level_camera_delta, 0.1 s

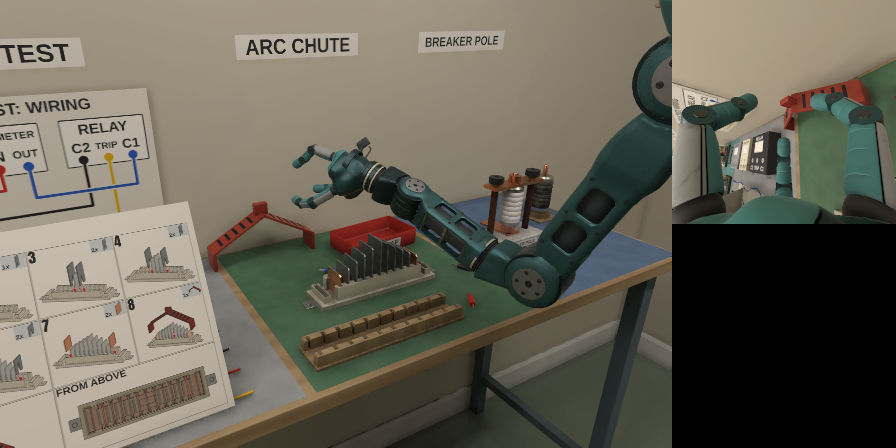R -68 313 997, -80 32 50, 29 95 -15, 71, tips 0 -44 152, 38 22 152, -38 22 152. Base. Camera 1361, 0 38 93, 100 1 0

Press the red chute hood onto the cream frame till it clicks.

R466497512496517502491t500505500i496498500m504498500 B500500500
